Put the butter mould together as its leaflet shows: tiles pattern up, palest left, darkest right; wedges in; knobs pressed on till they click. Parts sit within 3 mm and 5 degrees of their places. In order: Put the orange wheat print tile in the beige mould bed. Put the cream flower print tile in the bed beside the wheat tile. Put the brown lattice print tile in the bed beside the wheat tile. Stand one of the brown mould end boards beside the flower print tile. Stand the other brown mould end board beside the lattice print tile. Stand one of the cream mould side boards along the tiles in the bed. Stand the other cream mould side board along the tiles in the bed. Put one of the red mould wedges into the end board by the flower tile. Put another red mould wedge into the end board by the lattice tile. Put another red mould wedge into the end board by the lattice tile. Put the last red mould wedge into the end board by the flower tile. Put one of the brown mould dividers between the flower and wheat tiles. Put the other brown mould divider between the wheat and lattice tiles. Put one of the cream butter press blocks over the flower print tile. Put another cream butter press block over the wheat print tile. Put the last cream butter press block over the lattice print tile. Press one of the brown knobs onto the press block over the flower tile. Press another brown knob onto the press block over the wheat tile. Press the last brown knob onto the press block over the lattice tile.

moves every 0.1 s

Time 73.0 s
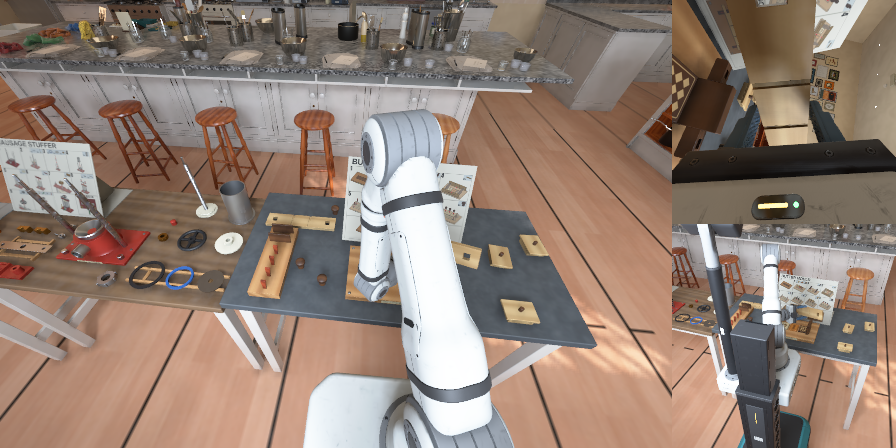C546 R563648372576511564493403525060e521547334

R452519500523476509500
R458521501520479508500
R473520500513487505500
R488518500506494502500
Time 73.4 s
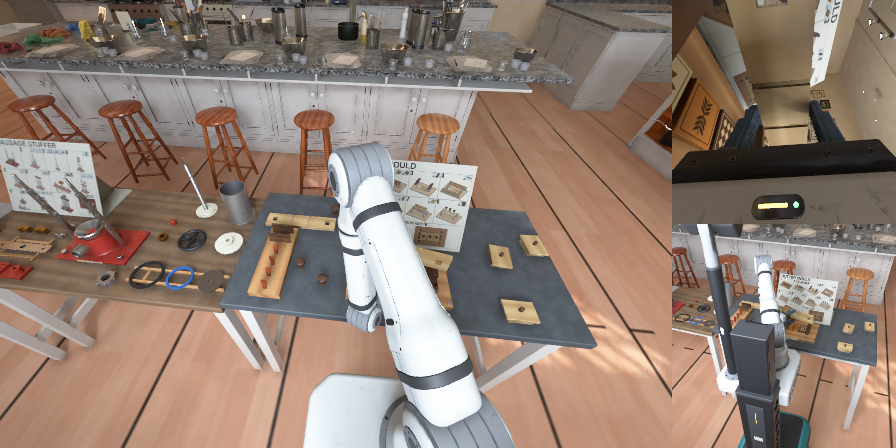C546 R548657372556500583499400500060e509565343

R497513500
R500509500
R501504500500500500500
R501501500
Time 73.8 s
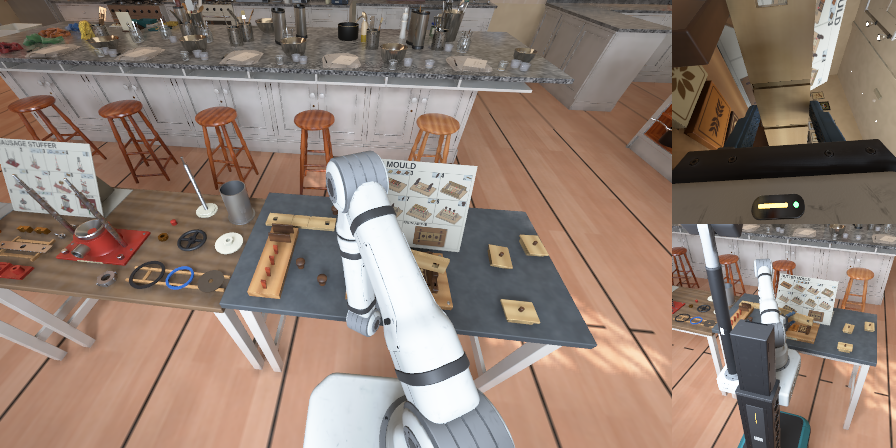C546 R548660372556499583499400499060e508570346

hold
hold
R501501500500500500512
hold
hold
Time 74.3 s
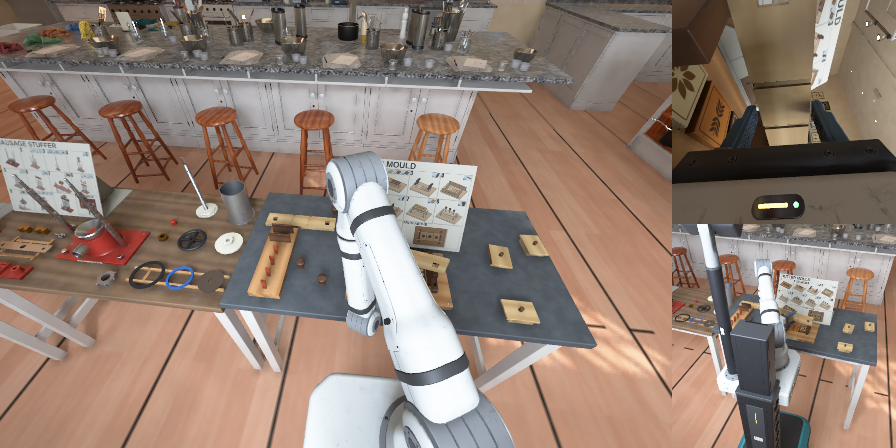C546 R548660372556499583500400499069e508571346

hold
hold
hold
R497500492
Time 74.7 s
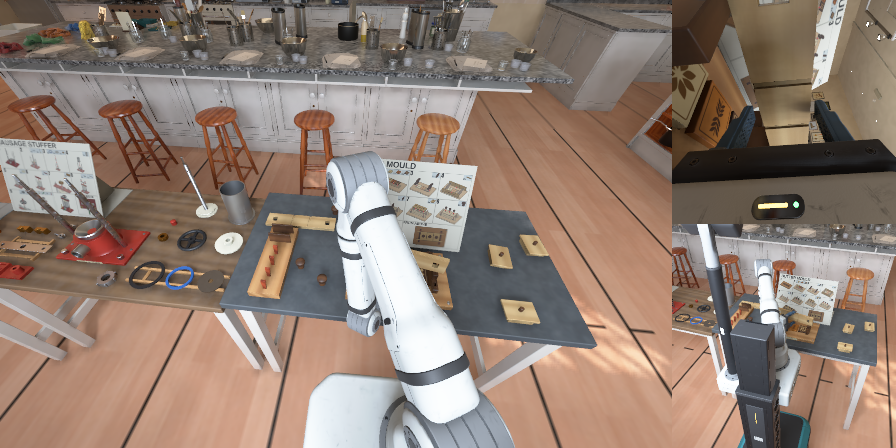C546 R548660372556499583500400499072e508571346

R495498485
R495492486
R498483490501502502460
R501470495503508507460
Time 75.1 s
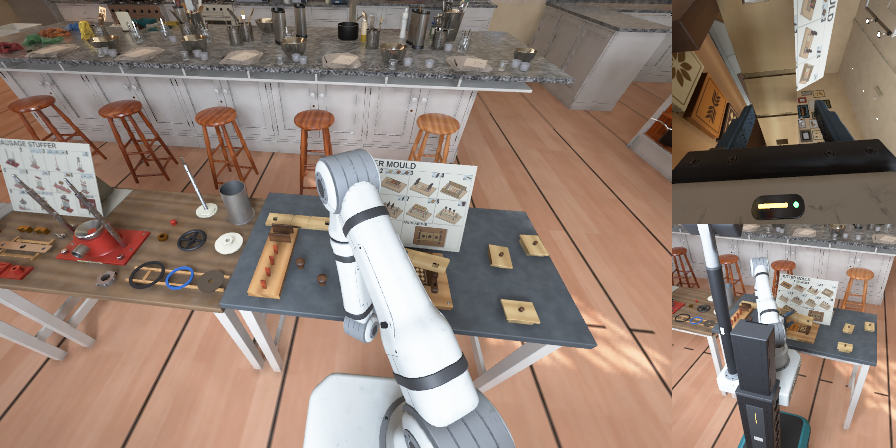C546 R547655366557500582502400498069e503568343

R503460499506514512460
R505461501509520518463
R507469502510524522500
R506478501511525523500
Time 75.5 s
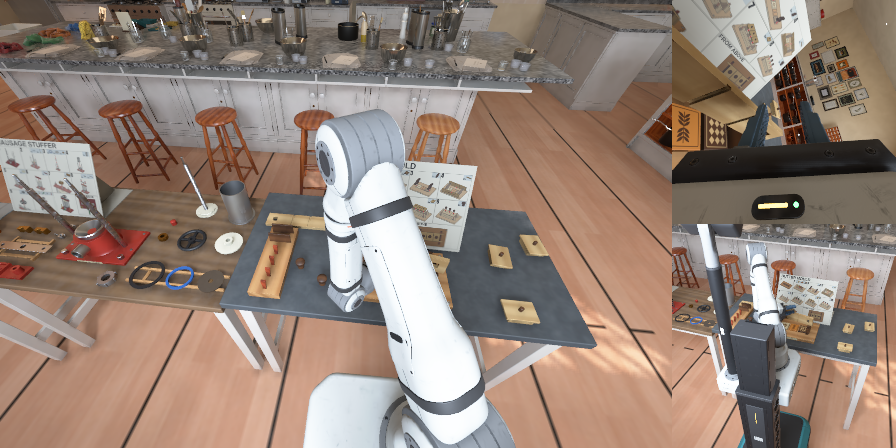C546 R549640367578509562526405481033e506544326

R505483501512526523500
R504488501511526524500
R504491501511526524500
R503495500511526523500
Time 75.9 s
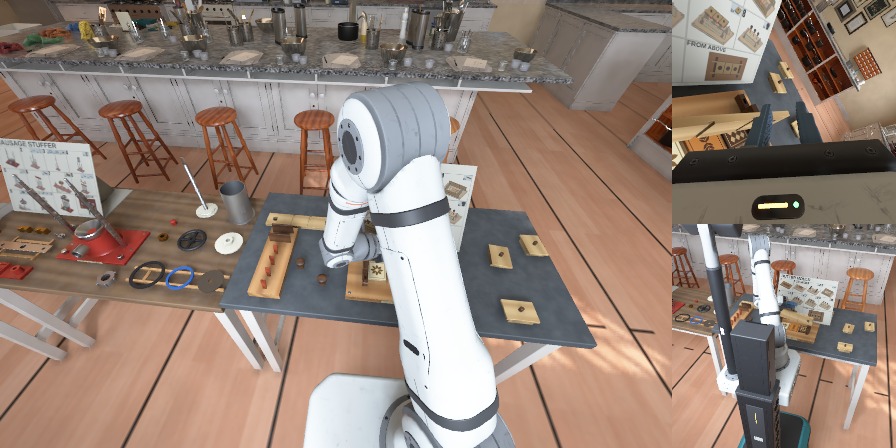C546 R550636367589531532544424452028e513532315

R502499501511526523500
R501502502511526524500
R501504501512526524500
R500506501512526524500
